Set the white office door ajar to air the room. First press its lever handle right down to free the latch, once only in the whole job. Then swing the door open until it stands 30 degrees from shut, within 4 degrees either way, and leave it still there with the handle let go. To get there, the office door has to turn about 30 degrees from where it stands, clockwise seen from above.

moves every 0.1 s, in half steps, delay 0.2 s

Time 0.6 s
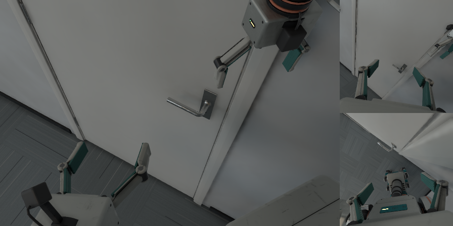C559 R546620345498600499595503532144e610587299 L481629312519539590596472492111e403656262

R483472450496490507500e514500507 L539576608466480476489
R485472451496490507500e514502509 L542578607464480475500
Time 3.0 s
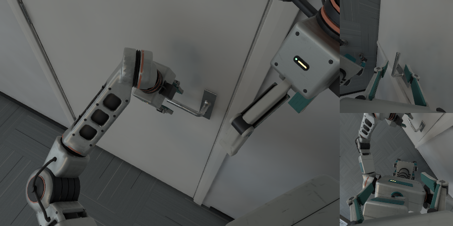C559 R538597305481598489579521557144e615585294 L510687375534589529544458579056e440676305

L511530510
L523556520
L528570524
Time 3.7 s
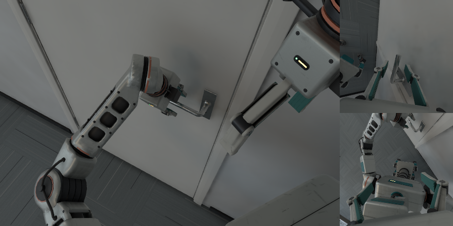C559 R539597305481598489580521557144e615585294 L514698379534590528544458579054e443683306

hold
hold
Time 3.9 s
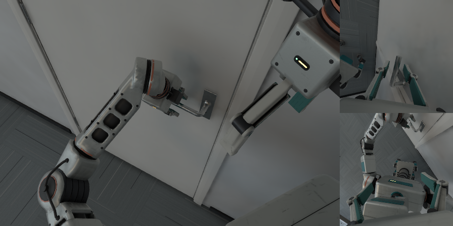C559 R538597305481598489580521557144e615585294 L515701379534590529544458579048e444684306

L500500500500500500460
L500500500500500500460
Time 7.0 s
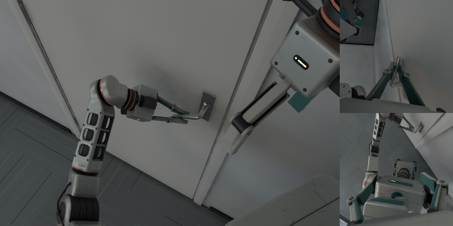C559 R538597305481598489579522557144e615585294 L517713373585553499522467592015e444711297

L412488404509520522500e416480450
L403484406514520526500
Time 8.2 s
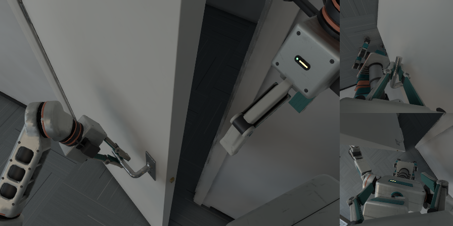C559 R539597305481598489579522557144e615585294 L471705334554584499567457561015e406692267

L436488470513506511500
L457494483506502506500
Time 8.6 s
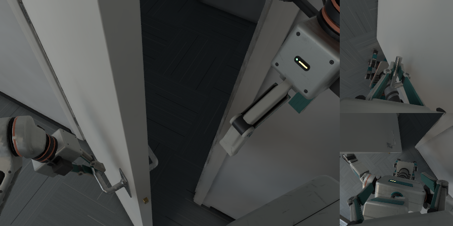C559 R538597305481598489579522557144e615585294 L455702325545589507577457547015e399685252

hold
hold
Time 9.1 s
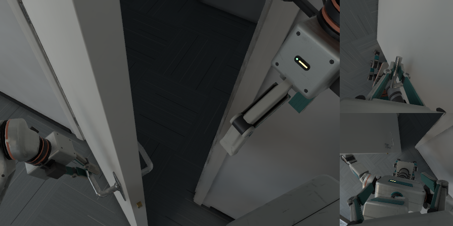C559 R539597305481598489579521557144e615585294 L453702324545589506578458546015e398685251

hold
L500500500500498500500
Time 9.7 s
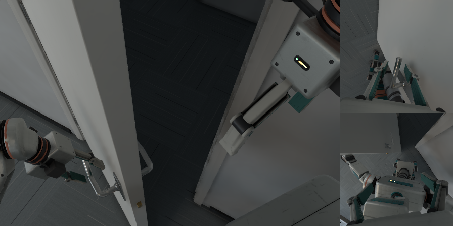C559 R538597305481598489580521557144e615585294 L453701324545589507577458547055e398684251

L465432486
L455410476
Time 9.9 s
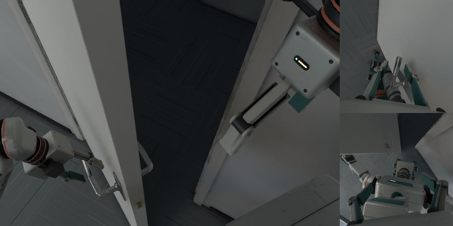C559 R538597305481598489580521557144e615585294 L451699324545589507577458548055e398683251

L448400467
L453406465
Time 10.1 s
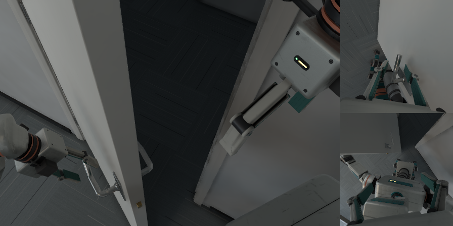C559 R538597305481598489580521557144e615585294 L449694323545589507577458547055e398681251

L460422469
L474448478
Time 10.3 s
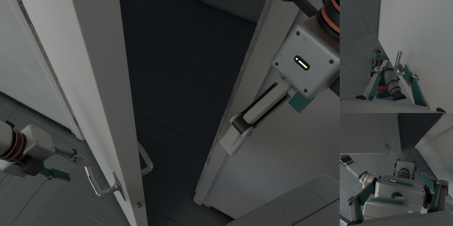C559 R539597305481598489580521557144e615585294 L444683319545589507577457547055e396673248

L485472489
hold
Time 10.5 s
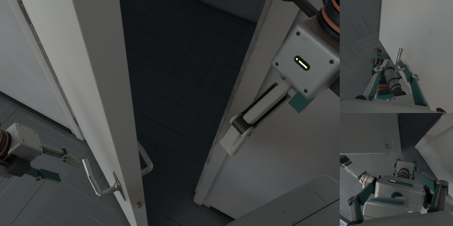C559 R539597305481598489580521557144e615585294 L441678317545589507577457547055e396670247

hold
L500498500
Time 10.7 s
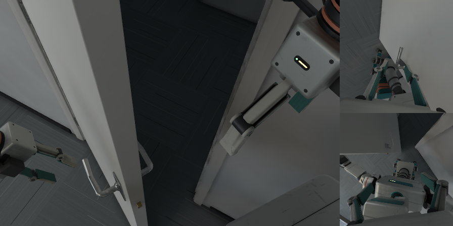C559 R539597305481598489579521557144e615585294 L440677317545589507577457547055e396669246

hold
hold
hold
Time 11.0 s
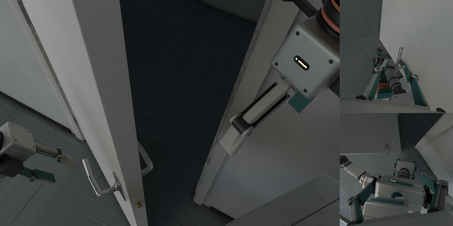C559 R538597305481598489579521557144e615585294 L440676317545589507577458547055e396669246

hold
hold
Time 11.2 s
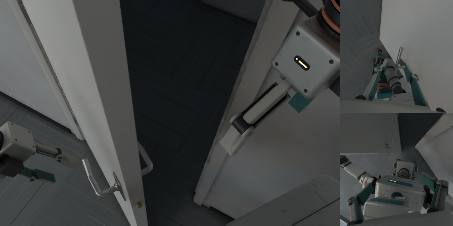C559 R539597305481598489580521557144e615585294 L440676317545589507577458547055e396669246

hold
hold
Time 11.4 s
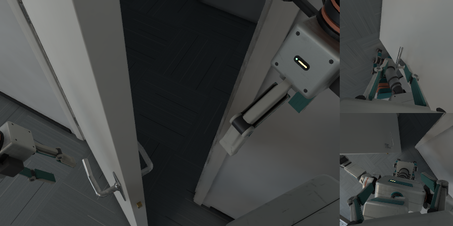C559 R538597305481598489580521557144e615585294 L440676317545589507577458547055e396669246

hold
hold
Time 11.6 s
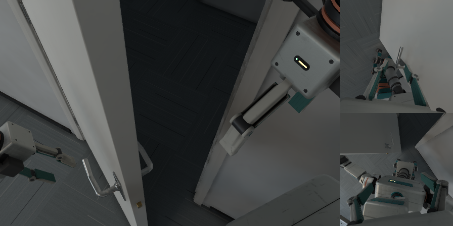C559 R538597305481598489580521557144e615585294 L440676317545589507577458547055e396669246

hold
hold
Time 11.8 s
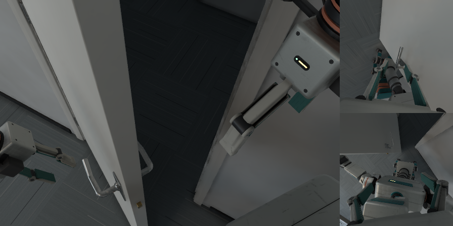C559 R538597305481598489580521557144e615585294 L440676317545589507577458547055e396669246

done
